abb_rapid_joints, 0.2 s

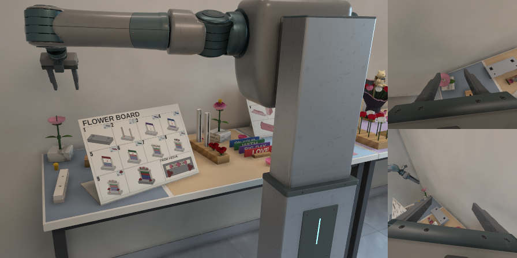R joints 45 34 -15 117 -104 72 7, 658 -128 485, 51 79 -35, 76 -60 -25, 128. L joints 109 83 -115 88 -85 47 -5, 645 648 330, 59 -8 -80, -14 -99 0, 73. Torso joints 805. Base. Camera -807 600 585, 90 -32 -31, -33 -94 1
T_ROB_R: MoveAbsJ [44.6,33.8,-15.3,116.8,-103.7,72.4,7.2], vmax, fine, tool0;
T_ROB_R: g_MoveTo 128.0;
T_ROB_L: MoveAbsJ [109.2,83.1,-115.1,88.2,-85.0,47.1,-4.5], vmax, fine, tool0;
T_ROB_L: g_MoveTo 73.1;
Set_torso [804.5];
Set_base [0.0,0.0,0.0];

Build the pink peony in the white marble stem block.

T_ROB_L: MoveAbsJ [108.9,85.4,-113.6,100.2,-89.2,48.1,-0.1], vmax, fine, tool0;
T_ROB_L: g_MoveTo 71.6;
Set_base [0.0,-0.1,0.0];
